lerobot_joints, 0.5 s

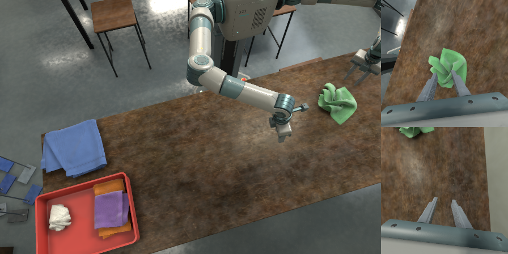R joints 105 23 -101 75 -72 76 -29, 738 -86 199, 11 21 -97, 98 -21 6, 46. L joints 101 61 -92 107 -84 97 -11, 562 390 172, -1 3 -100, 84 54 1, 44. Torso joints 735. Base. Camera 1034 -548 1238, -40 8 -91, 28 96 -4
{"right_j1.pos": 105.1, "right_j2.pos": 23.3, "right_j3.pos": -101.0, "right_j4.pos": 74.7, "right_j5.pos": -72.3, "right_j6.pos": 75.6, "right_j7.pos": -28.6, "right_grip.pos": 36, "left_j1.pos": 101.2, "left_j2.pos": 61.0, "left_j3.pos": -92.0, "left_j4.pos": 106.6, "left_j5.pos": -83.7, "left_j6.pos": 97.4, "left_j7.pos": -11.4, "left_grip.pos": 35, "t1.pos": 734.7, "forward.pos": 0.0, "left.pos": 0.0, "turn_left.pos": 0.0}

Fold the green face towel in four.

{"right_j1.pos": 103.5, "right_j2.pos": 14.1, "right_j3.pos": -99.8, "right_j4.pos": 72.1, "right_j5.pos": -70.8, "right_j6.pos": 69.5, "right_j7.pos": -17.2, "right_grip.pos": 36, "left_j1.pos": 100.4, "left_j2.pos": 64.9, "left_j3.pos": -91.9, "left_j4.pos": 106.8, "left_j5.pos": -83.7, "left_j6.pos": 96.0, "left_j7.pos": -0.8, "left_grip.pos": 35, "t1.pos": 735.2, "forward.pos": 0.0, "left.pos": -0.2, "turn_left.pos": 0.0}
